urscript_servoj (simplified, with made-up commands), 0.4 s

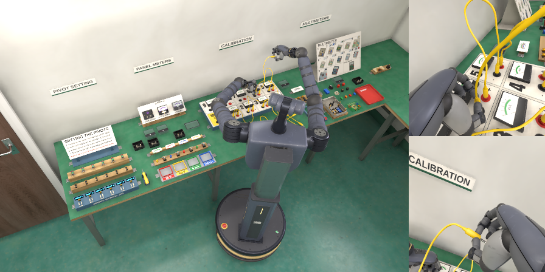R joints 77 7 -31 57 56 -68 5, 742 -8 391, 13 43 -89, 85 43 32, 0, tips 18 35 106, 19 55 107, 6 45 63, -10 43 56, -22 41 51. L joints 65 20 -73 49 93 -38 7, 716 65 78, -10 -50 -86, -96 26 -4, 1, tips 18 -34 106, 19 -57 108, 7 -45 63, -10 -43 56, -22 -42 51. Torso joints 718. Base. Camera -1039 291 1851, 59 5 -80, 11 -99 2
right: servoj([1.3507, 0.1166, -0.5439, 0.9872, 0.9854, -1.1882, 0.0890])
right: rq_move(255)
right: set_thumb([0.018, 0.035, 0.106])
right: set_index([0.019, 0.055, 0.107])
right: set_middle([0.006, 0.045, 0.063])
right: set_ring([-0.010, 0.043, 0.056])
right: set_little([-0.022, 0.041, 0.051])
left: servoj([1.1359, 0.3576, -1.2662, 0.8577, 1.6288, -0.6564, 0.1211])
left: rq_move(251)
left: set_thumb([0.018, -0.034, 0.106])
left: set_index([0.019, -0.057, 0.108])
left: set_middle([0.007, -0.045, 0.063])
left: set_ring([-0.010, -0.043, 0.056])
left: set_little([-0.022, -0.042, 0.051])
set_torso([0.718])
set_base([0.000, 0.000, 0.0000])

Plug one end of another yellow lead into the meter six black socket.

right: servoj([1.3544, 0.1136, -0.5434, 0.9747, 0.9874, -1.1853, 0.0827])
right: set_thumb([0.021, 0.055, 0.095])
right: set_index([0.024, 0.035, 0.091])
right: set_middle([0.006, 0.044, 0.063])
right: set_ring([-0.010, 0.043, 0.055])
right: set_little([-0.021, 0.040, 0.052])
left: servoj([1.1261, 0.3420, -1.2574, 0.8253, 1.6401, -0.6560, 0.0892])
left: rq_move(255)
left: set_thumb([0.021, -0.056, 0.092])
left: set_index([0.023, -0.035, 0.092])
left: set_middle([0.007, -0.044, 0.063])
left: set_little([-0.021, -0.041, 0.051])
set_base([0.000, 0.000, -0.0005])
